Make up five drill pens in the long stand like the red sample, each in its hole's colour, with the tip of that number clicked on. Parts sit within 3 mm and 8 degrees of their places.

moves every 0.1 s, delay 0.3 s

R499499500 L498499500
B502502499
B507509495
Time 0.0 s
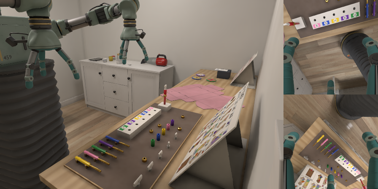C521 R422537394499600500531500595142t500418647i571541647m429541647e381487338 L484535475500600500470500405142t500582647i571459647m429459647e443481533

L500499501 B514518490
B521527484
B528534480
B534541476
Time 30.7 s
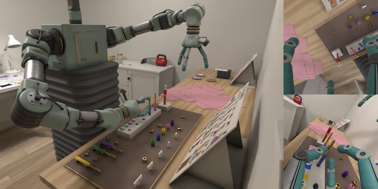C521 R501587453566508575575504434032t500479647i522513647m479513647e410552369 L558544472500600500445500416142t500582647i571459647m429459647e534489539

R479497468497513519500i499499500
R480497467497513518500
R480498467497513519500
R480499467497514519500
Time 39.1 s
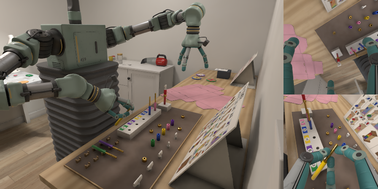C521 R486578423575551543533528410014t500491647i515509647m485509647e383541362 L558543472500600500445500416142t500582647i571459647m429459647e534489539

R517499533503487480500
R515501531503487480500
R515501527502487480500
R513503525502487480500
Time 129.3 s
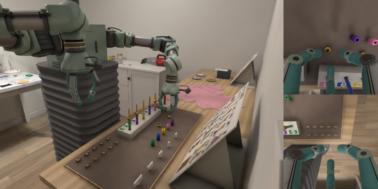C521 R449553386500600500411500455036t500474646i522513646m477513646e384497359 L534602467498600496516496401044t500530647i525485647m474485646e537524538

hold
hold
hold
L501498501499508500500
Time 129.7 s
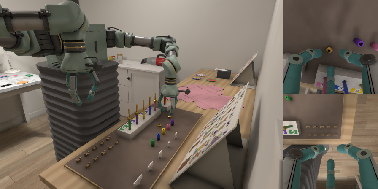C521 R449553386500600500411500455036t500474646i522513646m477513646e384497359 L534603467500600500521500402044t500530647i525485647m474485646e537524535

L503497501499515500500
L504498501500521500500
L504499501500520500500
L502500501500514500500
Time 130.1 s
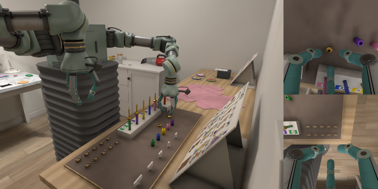C521 R449553386500600500411500455036t500474646i522513646m477513646e384497359 L535603467500600499513499401044t500530647i525485647m474485646e537523535

hold
hold
hold
hold
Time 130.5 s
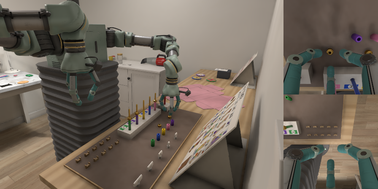C521 R449553386500600500411500455036t500474646i522513646m477513646e384497359 L536603467500600500495500400044t500530647i525485647m474485646e537522535

L500499501
L500505502t500494499i495504499m504502500
L500515503
L499522503t500494500i495503500
L499523502t500495500i496502500m504502500
L499516502t500496500i496502500m503502500
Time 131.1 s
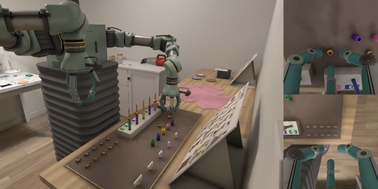C521 R449553386500600500411500455036t500474646i522513646m477513646e384497359 L536605467500600500495500400037t500526646i523487647m477486646e537523535

L499509501t500495500i496503500m503502500
L500503501t500495500i496503500m504502500
Lt500495500i496503500m504502500
Lt500495500i496503500m504502500
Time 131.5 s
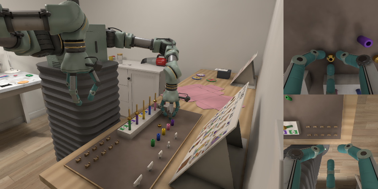C521 R449553386500600500411500455036t500474646i522513646m477513646e384497359 L536611468500600500495500400027t500521647i518489647m480488646e537527534

L499500501t500495500i495503500m504503500
Lt500495500i495503500m504503500
Lt500495500i495503500m504503500
L498495501t500498499i496503498m503502499
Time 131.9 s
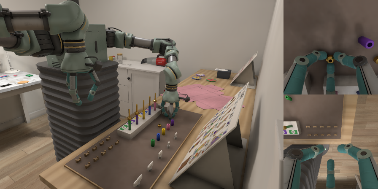C521 R449553386500600500411500455036t500474646i522513646m477513646e384497359 L536611468500600500495500400017t500515647i515491647m485491646e536527534

L498486501t500493496i490507494m509505495
L497471501t500489493i484510489m515509490
L495455500500500500500t500487493i483510489m516509490
L489445500
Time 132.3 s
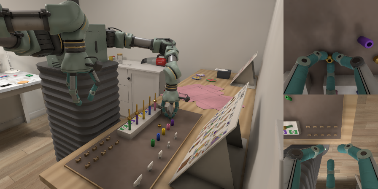C521 R449553386500600500411500455036t500474646i522513646m477513646e384497359 L536610468500600500495500400014t500513647i514492647m486492647e537527534

L481440499
L471441498
L463445497m515507492
L456453496
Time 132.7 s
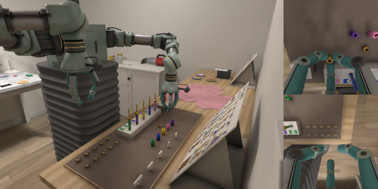C521 R449553386500600500411500455036t500474646i522513646m477513646e384497359 L533593467500600500495500400012t500512646i513493646m487493646e538516536

L451462495
L453475496
L462489497
L474499499
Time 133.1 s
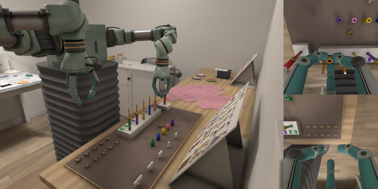C521 R449553386500600500411500455036t500474646i522513646m477513646e384497359 L519577465500600500495500400012t500512646i513493646m487493646e537506533

hold
L495501501
hold
hold
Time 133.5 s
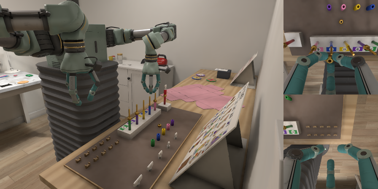C521 R449553385500600500411500455036t500474646i522513646m477513646e384497359 L509574464500600500495500400012t500512646i513493646m487493646e536506528

hold
hold
hold
L501500501
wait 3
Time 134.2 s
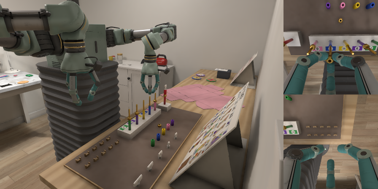C521 R449553386500600500411500455036t500474646i522513646m477513646e384497359 L508575464500600500495500400012t500512646i513493646m487493646e536506528

hold
L498503501
L498507501501500500500
L497509501
L499508501
L499507501
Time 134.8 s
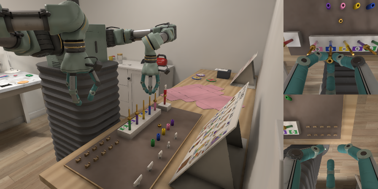C521 R449553386500600500411500455036t500474646i522513646m477513646e384497359 L509575464500600500495500400012t500512646i513493646m487493646e536507528

L499508501
L499510501
L500514502i483508491
L500518502
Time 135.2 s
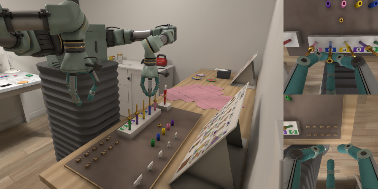C521 R449553385500600500411500455036t500474646i522513646m477513646e384497359 L508579464500600501495501400012t500512646i513493646m487493646e536508527

L499522502
L499522501
L499520501
L500514501
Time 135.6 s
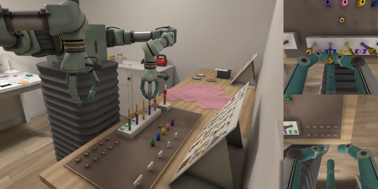C521 R449553386500600500411500455036t500474646i522513646m477513646e384497359 L508584464500600501495501400012t500512646i513492647m487493646e537512526

L500509501
hold
Li483510490
hold
